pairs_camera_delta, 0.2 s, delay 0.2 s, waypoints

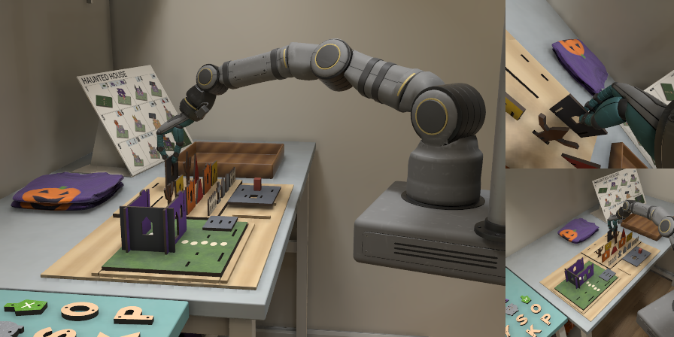R -195 -23 1507, 1 97 24, -99 -3 16, 0, tips 13 33 105, 18 46 105, 4 46 106. Base. Camera 415, -1 -97 -23

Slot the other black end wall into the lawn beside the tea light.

position x=+0 y=-15 z=-4 rotation rx=+0.0 ry=-0.5 rz=-0.1 grip=-1 thumb thumb_x=+1 thumb_y=+7 thumb_z=-2 index index_x=+0 index_y=-3 index_z=-1 middle middle_x=+0 middle_y=-4 middle_z=-2 | base forward=+0 left=+0 turn_left=+0.0
